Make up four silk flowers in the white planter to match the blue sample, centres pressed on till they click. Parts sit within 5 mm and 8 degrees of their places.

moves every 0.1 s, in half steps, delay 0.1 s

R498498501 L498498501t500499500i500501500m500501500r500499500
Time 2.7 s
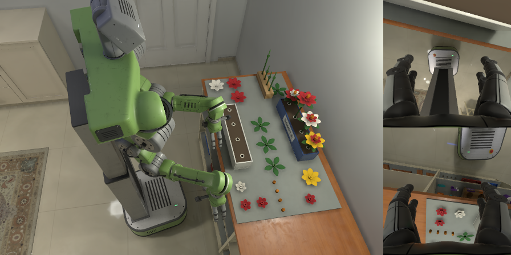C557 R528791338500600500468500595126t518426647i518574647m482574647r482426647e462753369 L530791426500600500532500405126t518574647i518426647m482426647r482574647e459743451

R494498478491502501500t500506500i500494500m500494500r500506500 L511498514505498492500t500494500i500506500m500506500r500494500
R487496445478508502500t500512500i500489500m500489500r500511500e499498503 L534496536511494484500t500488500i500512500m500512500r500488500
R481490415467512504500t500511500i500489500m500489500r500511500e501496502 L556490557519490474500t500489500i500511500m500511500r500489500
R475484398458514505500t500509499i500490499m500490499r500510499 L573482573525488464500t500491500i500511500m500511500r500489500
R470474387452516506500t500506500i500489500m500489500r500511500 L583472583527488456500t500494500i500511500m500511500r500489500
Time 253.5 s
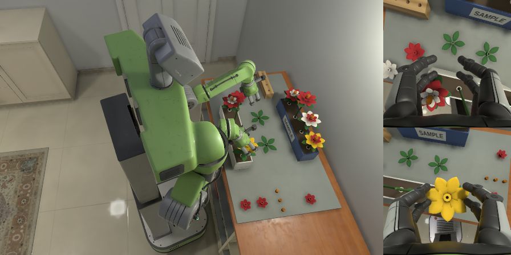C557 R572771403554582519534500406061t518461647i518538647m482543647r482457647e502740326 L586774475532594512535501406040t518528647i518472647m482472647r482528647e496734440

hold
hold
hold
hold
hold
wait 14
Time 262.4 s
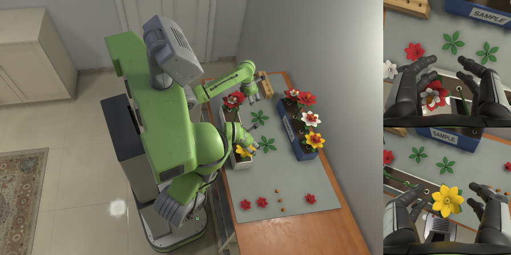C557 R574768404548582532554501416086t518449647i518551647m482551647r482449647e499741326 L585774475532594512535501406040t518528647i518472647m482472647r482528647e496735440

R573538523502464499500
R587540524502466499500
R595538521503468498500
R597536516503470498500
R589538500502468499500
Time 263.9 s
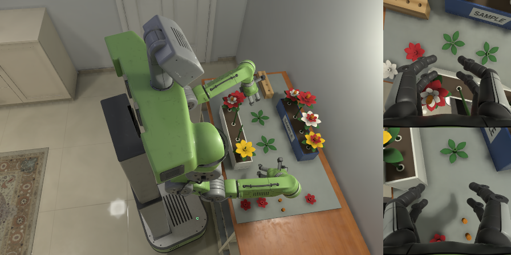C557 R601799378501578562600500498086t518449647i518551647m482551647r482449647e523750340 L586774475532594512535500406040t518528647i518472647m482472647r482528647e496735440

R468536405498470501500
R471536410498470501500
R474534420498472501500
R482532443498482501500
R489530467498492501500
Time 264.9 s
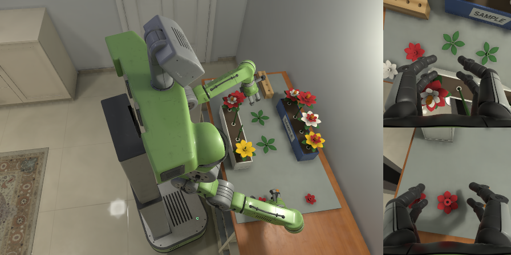C557 R592814349482578560596500529086t518449647i518551647m482551647r482449647e530750334 L586774475532594512535501406040t518528647i518472647m482472647r482528647e496735440

R498522501t500511500i500492500m500492500r500508500
R498522501t500513500i500488500m500488500r500511500
R498514501t500508500i500488500m500488500r500512500
R498506501i500490500m500490500r500511500
Rt500504500i500495500m500495500r500505500
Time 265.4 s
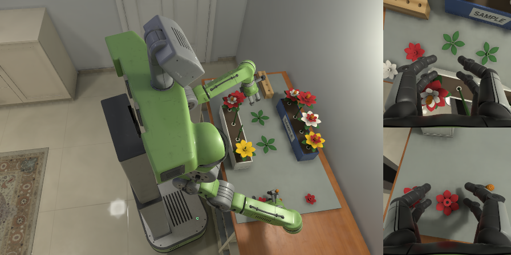C557 R592818349482578560596501529063t518462647i518541647m482541647r482459647e531752334 L586774475532594512535501406040t518528647i518472647m482472647r482528647e496735440

R497498499t500501500i500498500m500498500
Rt500504499i500495499m500495499r500504499
Rt500503500i500497500m500497500r500503500
R498500501t500508500i500492500m500492500r500508500
R498502501t500512500i500488500m500489500r500512500
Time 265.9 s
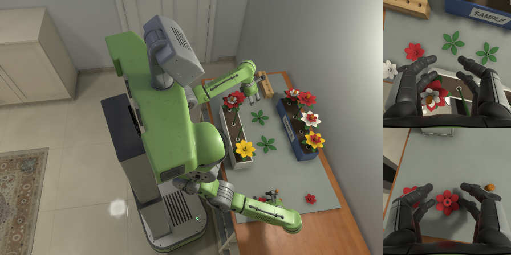C557 R592818349482578560596500529051t518466646i518533646m482533646r482466646e531752334 L586774475532594512535501406040t518528647i518472647m482472647r482528647e496735440

Rt500503500i500498500m500498500r500502500
R497500499t500501499i500497499m500496499r500504499
hold
hold
hold
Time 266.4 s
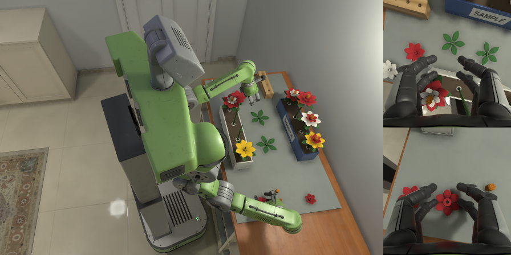C557 R592818349482578560596500528036t518473646i518526646m482529647r482471647e531752334 L586774475532594512535501406040t518528647i518472647m482472647r482528647e496735440

R498496501
R498484501
R498466501
R502444511500502500500
R506430525500504500500
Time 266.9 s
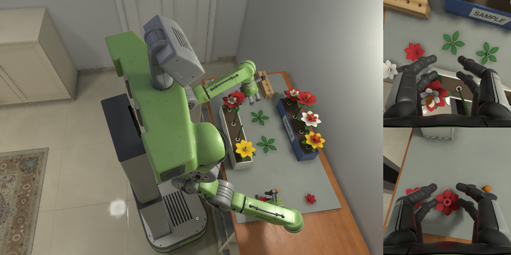C557 R592814350482578560596500528036t518473646i518525646m482528646r482471646e530751334 L586774475532594513535501406040t518528647i518472647m482472647r482528647e496735440

R511426545500508500500
R515426563500512500500
R517430574501514502500
R516436579503514501500
R512438582503514501500
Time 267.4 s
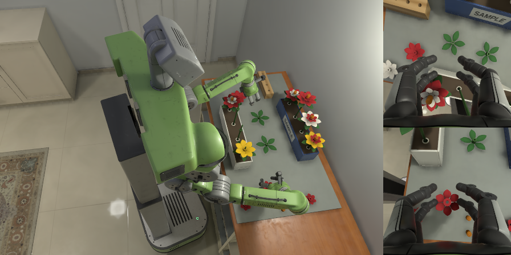C557 R596795364488579560598501519036t518473646i518525646m482528646r482471646e527744337 L586774475532594513535501406040t518528647i518472647m482472647r482528647e496735440

R511440583502514499500
R506438583502516499500e492492514
R504438582503516501500e494494513
R501438582503514501500e498492513
R501436582502512499500
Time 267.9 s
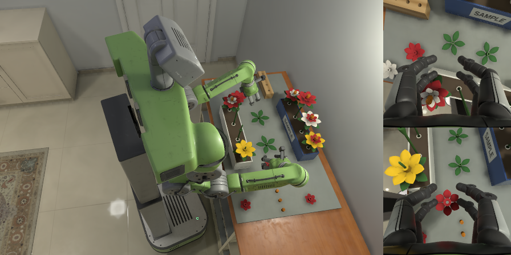C557 R599779387496579562600501505036t518473646i518525646m482528646r482471646e525741341 L586774475532594512535501406040t518528647i518472647m482472647r482528647e496735440

R496440582502512499500
R490444583502510499500
R466456575500510500500
R439468561502512499500
R414488536502514499500
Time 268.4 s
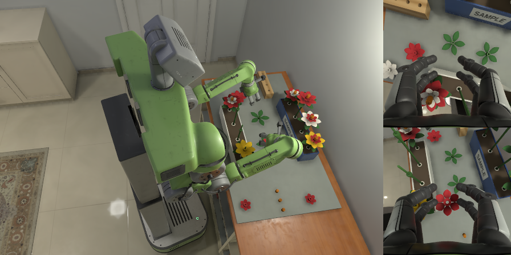C557 R595765408503579561600500495036t518473646i518525646m482528646r482471646e524738345 L586774475532594512535501406040t518528647i518472647m482472647r482528647e496735440

R403506510503512501500
R411520484501510502500
R427528469501508502500
R450530472
R471530480500502500500
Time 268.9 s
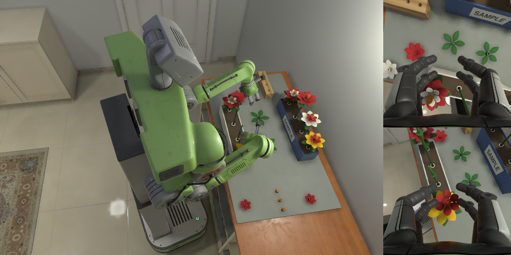C557 R573768407510578561599500484036t518473646i518525646m482528646r482471646e503740337 L585774475532594512535500406040t518528647i518472647m482472647r482528647e496735440

R487518489
hold
R497500499
hold
Re510550505
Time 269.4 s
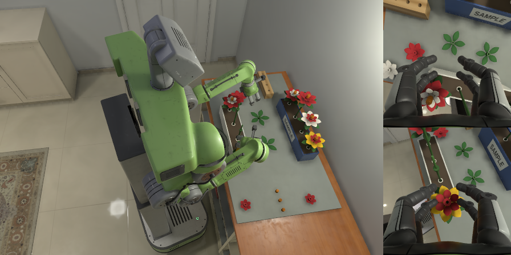C557 R571772406510578561599500484036t518473646i518525646m482528646r482471646e497740334 L586774475532594512535500406040t518528647i518472647m482472647r482528647e496735440

hold
hold
Re510550505
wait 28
R499502498
R500506500e503510501
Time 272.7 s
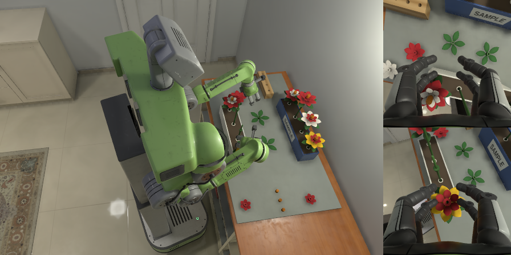C557 R571772405510578561599500484036t518473646i518525646m482528646r482471646e497740334 L586774475532594512535501406040t518528647i518472647m482472647r482528647e496735440

R500510500
R497514499
R497516499
R497520499
R497518499
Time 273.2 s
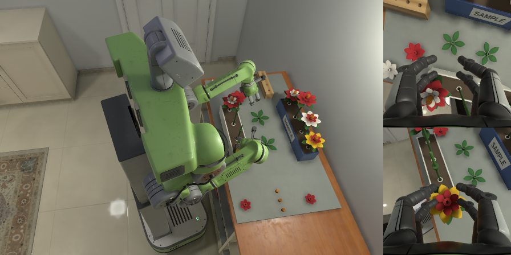C557 R571775406510578561599500484036t518473646i518525646m482528646r482471646e497742334 L586774475532594512535500406040t518528647i518472647m482472647r482528647e496735440

R499514498
hold
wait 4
R497500499
hold
hold
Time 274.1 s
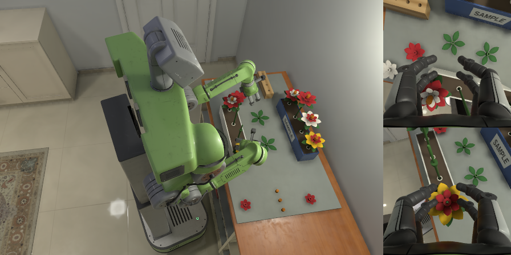C557 R571778406510578561599500484036t518473646i518525646m482528646r482471646e497743334 L586774475532594512535500406040t518528647i518472647m482472647r482528647e496735440

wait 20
R497502499t500498500i500502500m500499499r500501499
R497500499t500494501i500507501m500503500r500497500
R499494498t500491501i500510501m500507500r500493500
R500478500i500509501m500507501
R502462503i500505500m500505500
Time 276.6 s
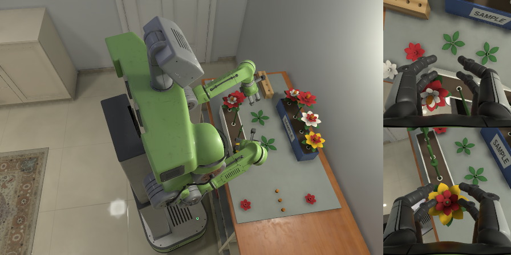C557 R571777405510578561599500484050t518466647i518532647m482533646r482467646e497743334 L586774475532594512535500406040t518528647i518472647m482472647r482528647e496735440

R513444513500498500500
R526430524500494500500
R539422533500492500500
R547422535500490500500
R558432514500486500500
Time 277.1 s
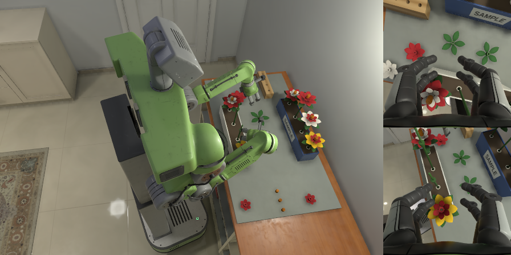C557 R578761411507578562599500488055t518464647i518536647m482536646r482465646e507739339 L586774475532594512535501406040t518528647i518472647m482472647r482528647e496735440

R564450486500484500500
R560486452502484499500
R548518426502484499500
R539536415500484500500
R536540413500486500500
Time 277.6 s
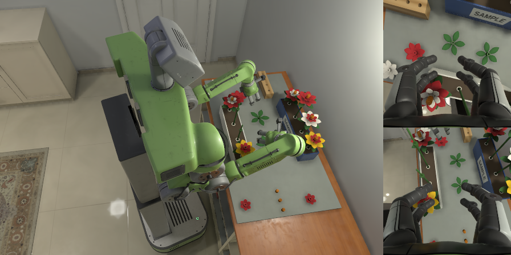C557 R593756402498578563600501503056t518464647i518536647m482536646r482465646e523733344 L586774475532594512535500406040t518528647i518472647m482472647r482528647e496735440

R535544415500486500500
R535546415499486498500
R534548418497486499500
R533552419497486499500
R529556421497488499500
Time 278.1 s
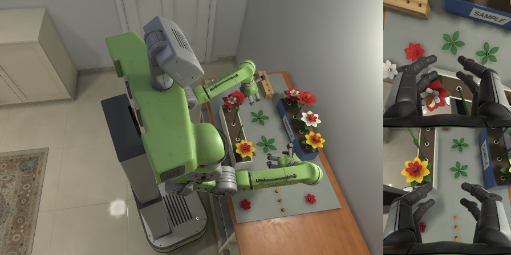C557 R602768379489578562599501517056t518464647i518536647m482536646r482465646e532733341 L586774475532594512535500406040t518528647i518472647m482472647r482528647e496735440

R527562425499488498500
R524568429499488498500
R522572433497490499500
R520574436497490499500
R518576437499490498500
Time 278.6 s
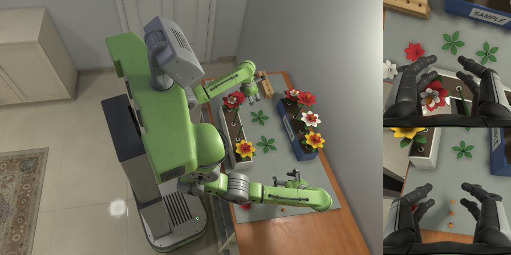C557 R610786360482578560596501528056t518464647i518536647m482536646r482465646e543736335 L586774475532594512535500406040t518528647i518472647m482472647r482528647e496735440

R518576437499490498500
R519576439496490498500
R518572445496490498500
R515566451496492498500
R510554466496496498500
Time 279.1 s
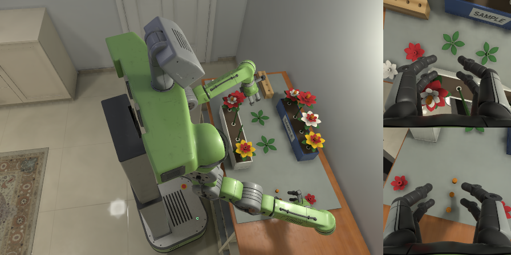C557 R615806343476577559593501537056t518464647i518536647m482536646r482465646e556741328 L586774475532594512535501406040t518528647i518472647m482472647r482528647e496735440

R504540483
R500522496
hold
hold
hold
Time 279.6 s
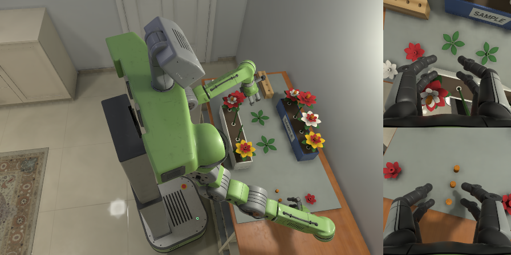C557 R616813340476578558592500538056t518464647i518536647m482536646r482465646e560743325 L586774475532594513535501406040t518528647i518472647m482472647r482528647e496735440

R498498501
hold
hold
R498498501
hold
Re498530501
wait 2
R499510503t500506500i500494500m500495500r500505500
R502522503t500511500i500489500m500489500r500511500
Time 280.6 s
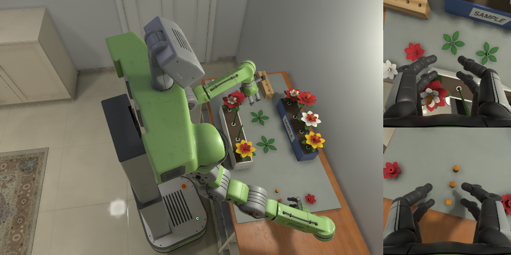C557 R616814340476578557592500538055t518464647i518536647m482536646r482465646e560743325 L586774475532594513535501406040t518528647i518472647m482472647r482528647e496735440

R501520502t500512500i500488500m500488500r500512500
R498512501t500507500i500489500m500489500r500511500
R497506502t500504499i500495499m500496499r500504499
Rt500502500i500499500m500499500r500501500
Ri500498500m500499500r500501500
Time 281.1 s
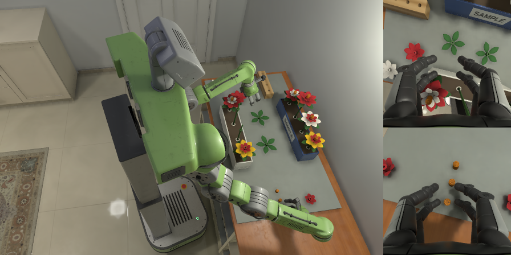C557 R617818340476578557592501538029t518477647i518522646m482523646r482478646e561744325 L586774475532594513535501406040t518528647i518472647m482472647r482528647e496735440

Rt500502499i500496499m500496499r500504499
Rt500504500i500496500m500496500r500504500
Rt500504500i500496500m500496500r500504500
R498500501t500503501i500497501m500497501r500503501
Rt500504501i500496501m500496501r500504501
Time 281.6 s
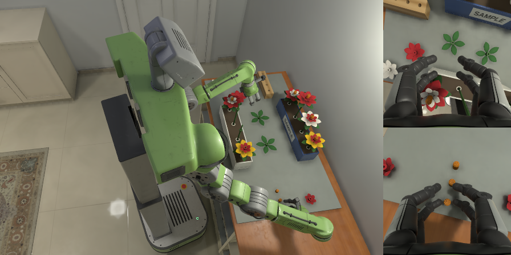C557 R617818340476578557592500538020t518482646i518518646m482519646r482482646e561744325 L586774475532594513535501406040t518528647i518472647m482472647r482528647e496735440

R497500499t500505500i500495500m500496500r500504500
Rt500506500i500494500m500495500r500505500
Rt500505500m500495500r500505500
Rt500501499i500498499m500498499r500502499
Rt500503498i500495497m500494497r500506497
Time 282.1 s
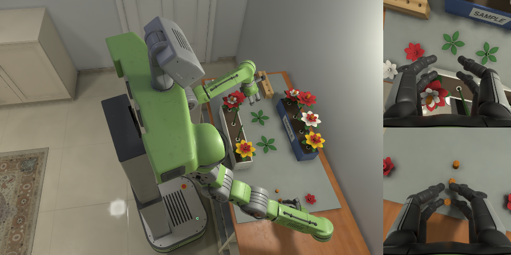C557 R617818340476578557592500538006t518489647i518511647m482515647r482486647e562744325 L586774475532594513535501406040t518528647i518472647m482472647r482528647e496735440

Rt500504498i500493497m500492496r500508496
R497494502m500492497r500508497
R497482502i500497499
R497466502
R489446509500504500500
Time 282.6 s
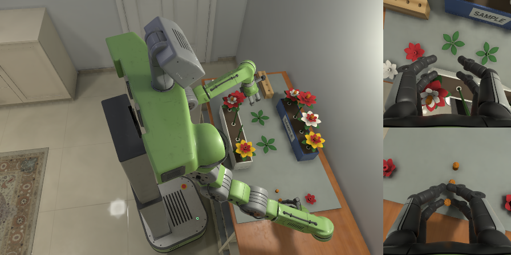C557 R617816340476578557592500538000t518492645i518506644m482514646r482486646e561744325 L586774475532594513535501406040t518528647i518472647m482472647r482528647e496735440

R481430519500510500500
R469424538501518502500
R462426554501520502500
R464436571503514501500
R472446585
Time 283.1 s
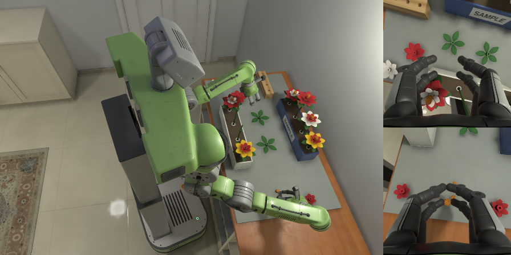C557 R611798349484579559597500526000t518492645i518506644m482514646r482486646e548741330 L586774475532594513535501406040t518528647i518472647m482472647r482528647e496735440

R480452590502502503500e472494531
R483452590502504503500
R483452590503508501500
R482450589503510501500
R481446587503514501500
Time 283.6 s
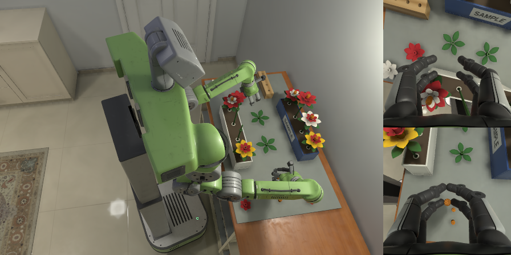C557 R606786373487579560598500520000t518492645i518506644m482514646r482486646e538740338 L586774475532594513535501406040t518528647i518472647m482472647r482528647e496735440

R481444587503520501500
R480444585500522500500
R480444585500520500500
R474448584503518501500
R466454582503516501500
